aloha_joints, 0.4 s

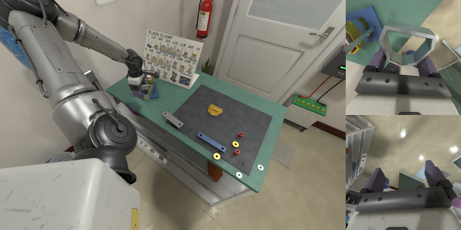R joints 100 62 -89 109 97 -97 47, 479 -336 300, 0 0 -100, 0 -100 0, 94. L joints 46 135 -94 116 -73 45 134, 60 655 163, 0 0 -100, -32 -95 0, 75. Torso joints 414. Base. Head 83 53. Camera 169 74 676, 7 60 -80, 99 -12 0
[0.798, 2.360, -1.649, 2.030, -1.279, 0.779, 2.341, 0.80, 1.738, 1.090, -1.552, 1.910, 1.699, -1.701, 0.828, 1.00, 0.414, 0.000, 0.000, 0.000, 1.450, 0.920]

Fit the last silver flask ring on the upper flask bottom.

[0.896, 2.368, -1.739, 1.703, -1.080, 0.911, 2.217, 0.69, 1.739, 1.088, -1.552, 1.908, 1.699, -1.703, 0.828, 1.00, 0.413, 0.000, 0.000, 0.000, 1.448, 0.920]
